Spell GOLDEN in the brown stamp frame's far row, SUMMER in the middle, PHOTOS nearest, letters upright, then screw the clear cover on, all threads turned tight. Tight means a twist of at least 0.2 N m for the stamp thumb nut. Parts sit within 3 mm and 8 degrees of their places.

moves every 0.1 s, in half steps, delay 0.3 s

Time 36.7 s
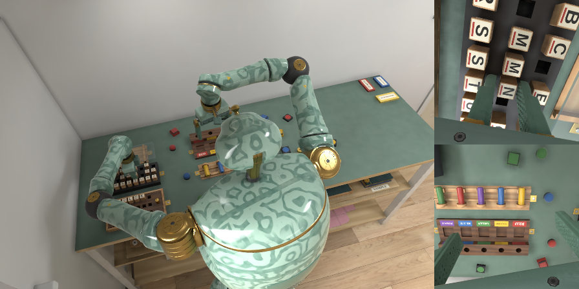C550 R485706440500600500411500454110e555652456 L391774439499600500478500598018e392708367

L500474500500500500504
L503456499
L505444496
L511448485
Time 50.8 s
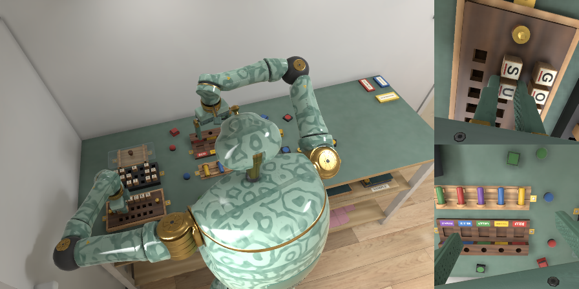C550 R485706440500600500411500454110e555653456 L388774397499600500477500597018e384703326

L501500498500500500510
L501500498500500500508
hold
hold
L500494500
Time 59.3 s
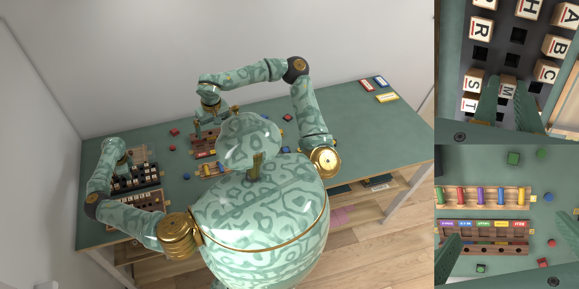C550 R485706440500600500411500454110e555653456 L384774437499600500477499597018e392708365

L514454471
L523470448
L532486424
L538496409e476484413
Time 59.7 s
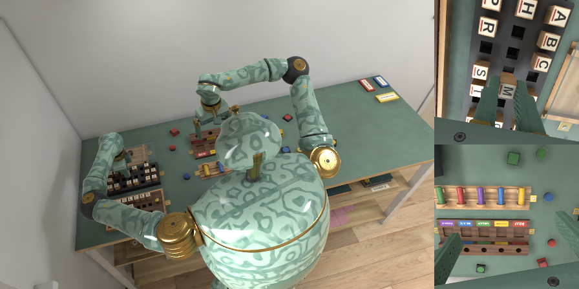C550 R485706440500600500411500454110e555653456 L384764437499600501477499597018e390704364

L542500402
L544500403
L541502413
L533504427
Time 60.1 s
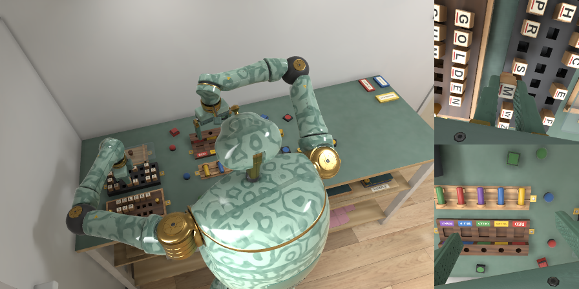C550 R485706440500600500411500454110e555653456 L389761424498600501477499597018e385700349

L522510450
L511518472
L505530487
L503538495
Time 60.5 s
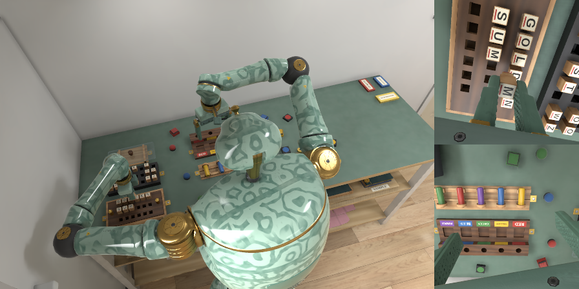C550 R485706439500600500411500454110e555653456 L398761405499600501477499597018e383699332

L501526498
L500508500
hold
hold
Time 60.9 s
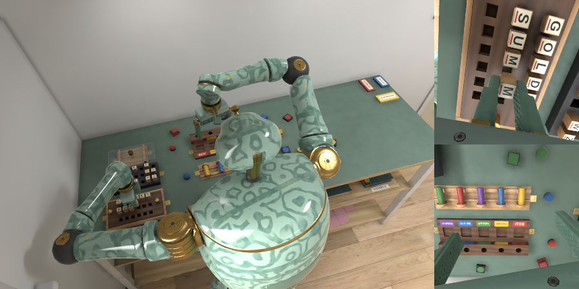C550 R485706440500600500411500454110e555653456 L400767400499600500477500597018e384701330

L502510501
L502522501
L500528500
L500526500
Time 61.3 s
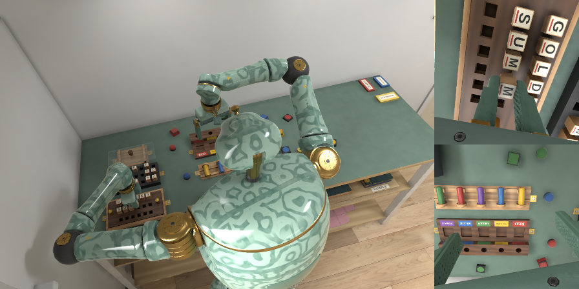C550 R485706440500600500411500454110e555653456 L400768400499600500477499597018e384701330

hold
L501504498
hold
hold
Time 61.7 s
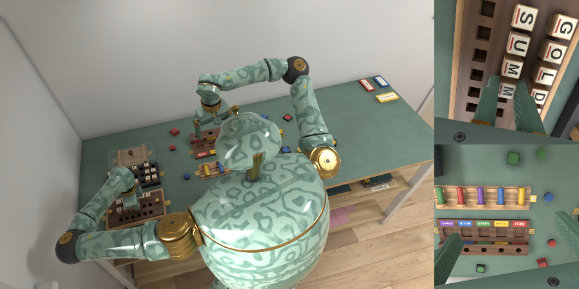C550 R485706440500600500411500454110e555653456 L400774400499600500477500597018e384703331

L500500500500500500510
L500500500500500500508
hold
hold
L503494499
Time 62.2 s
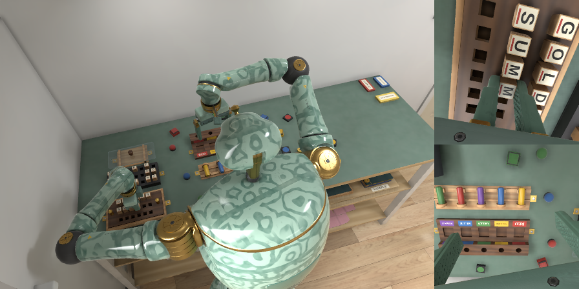C550 R485706440500600500411500454110e555653456 L400774400499600500477500597022e384703330

L503474499
L500456504
L495462525
L488478549
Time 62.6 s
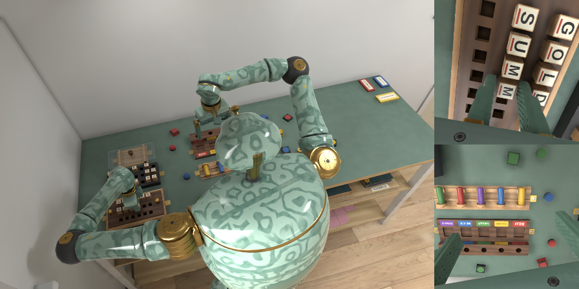C550 R485706440500600500411500454110e555653456 L400774400499600500477500597026e384703331

L482492575
L477498593
L477500597500500500500
L477500597e520500594
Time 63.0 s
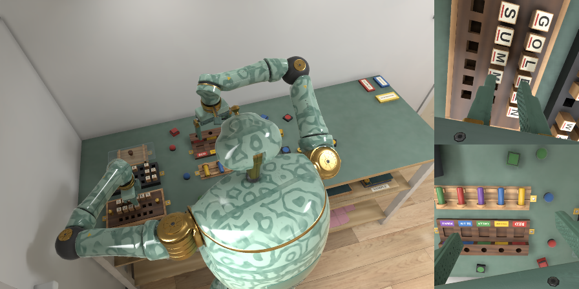C550 R485706439500600500411500454110e555653456 L399767405499600500477500597026e384702335

L476500599e527502594
L476498599
L481502586
L483502571
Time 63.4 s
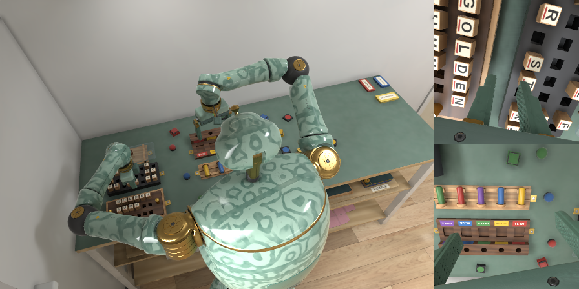C550 R485706440500600500411500454110e555653456 L394767426500600499477501597026e387703354

L488506546
L492512526
L497528510
L499540502
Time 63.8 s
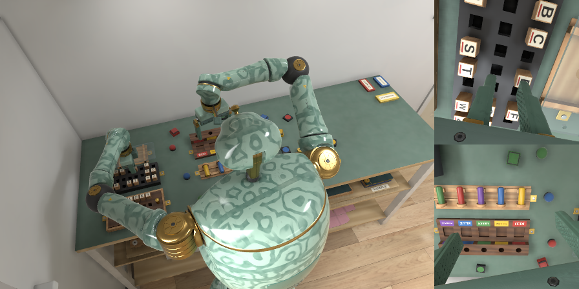C550 R485706440500600500411500454110e555653456 L389767444500600499477501597026e394705372

L500530500
hold
hold
hold
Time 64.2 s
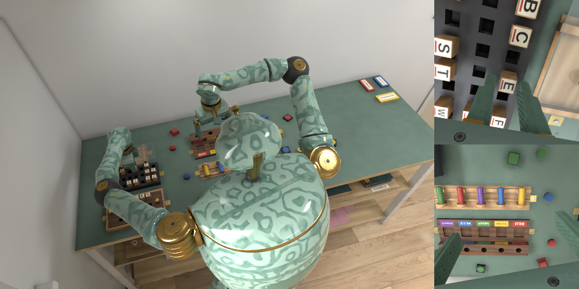C550 R485706440500600500411500454110e555653456 L389772448500600500477500597026e398708376

L499498497500500500485
hold
hold
hold
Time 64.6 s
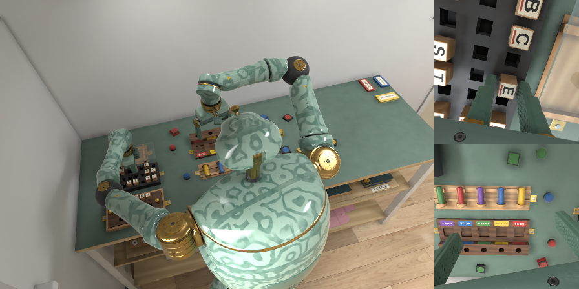C550 R485706440500600500411500454110e555653456 L389774448499600500477500597026e398708376

L500496500
L502482501500500500504
L502466501
L502450497
L504444489
L512454470
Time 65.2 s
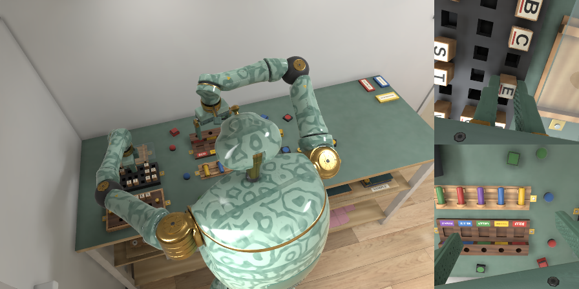C550 R485706440500600500411500454110e555653456 L388772448499600500477500597018e398708376

L520470449
L527486428e463484428
L533496410e463486416
L537500404
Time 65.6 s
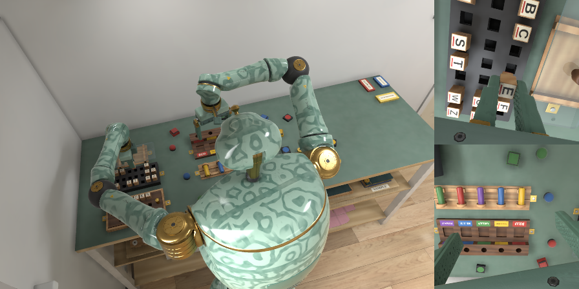C550 R485706440500600500411500454110e555653456 L390762445499600500477499597018e394703372

L538502402
L538502402
L536502405
L534502416
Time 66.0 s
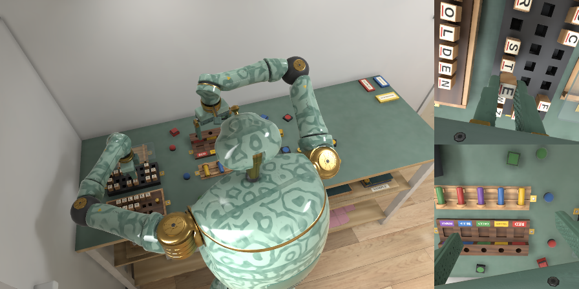C550 R485706440500600500411500454110e555653456 L395761430499600501477499597018e386700355

L529504429
L519510451
L510520474
L504530489
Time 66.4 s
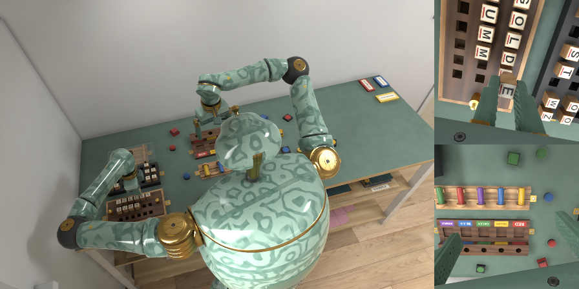C550 R485706439500600500411500454110e555653456 L403761408499600501477499597018e383699338

L502536497
L501524498
L500508500
hold
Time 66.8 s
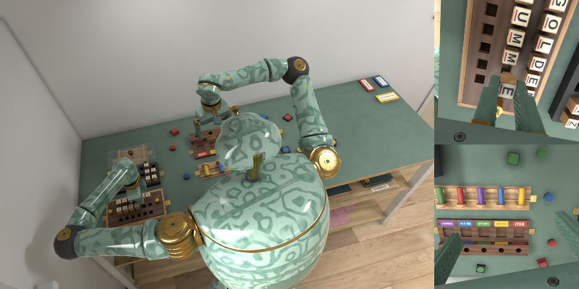C550 R485706440500600500411500454110e555653456 L406765401500600500477500597018e383700333

hold
L500510500
L502522501
L503528499
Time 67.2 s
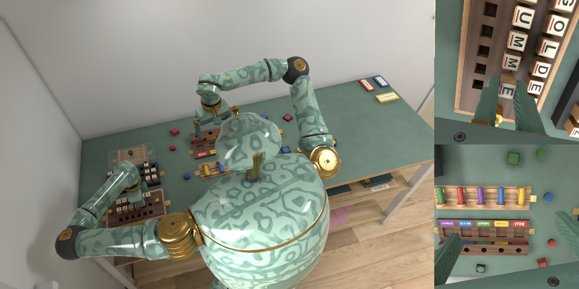C550 R485706440500600500411500454110e555653456 L406768401500600500477500597018e384702333

L501526498
L500514500
L500504500
hold
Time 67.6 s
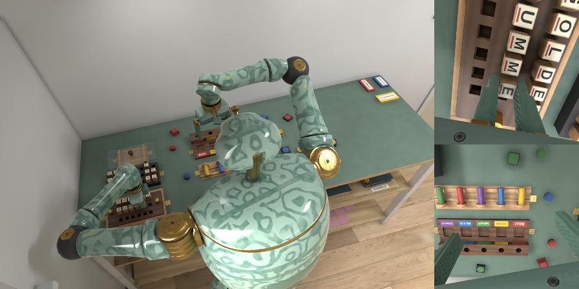C550 R485706440500600500411500454110e555653456 L406773401500600500477500597018e384703334

hold
L501500498500500500510
L501500498500500500508
hold
hold
